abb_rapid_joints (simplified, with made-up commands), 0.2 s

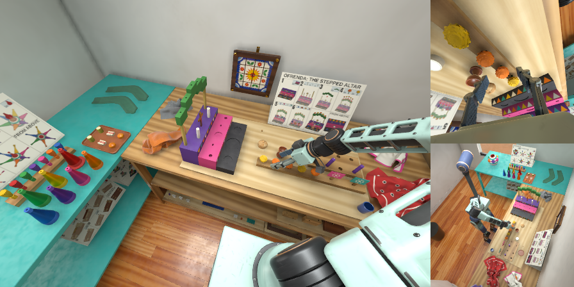R joints 51 51 41 118 -9 19 -80, 486 -2 83, 19 43 -88, -91 41 0, 76. Torso joints 442. Base. Camera -8 158 751, 59 19 -79, 30 -95 0
MoveAbsJ [51.2,50.8,41.2,117.8,-8.8,18.9,-80.1], v10, fine, tool0;
g_MoveTo 76.3;
Set_torso [441.8];
Set_base [0.0,0.0,0.0];

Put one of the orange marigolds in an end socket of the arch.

MoveAbsJ [50.0,51.4,40.4,117.7,-9.1,17.7,-79.6], v40, fine, tool0;
Set_base [0.0,-0.2,0.0];
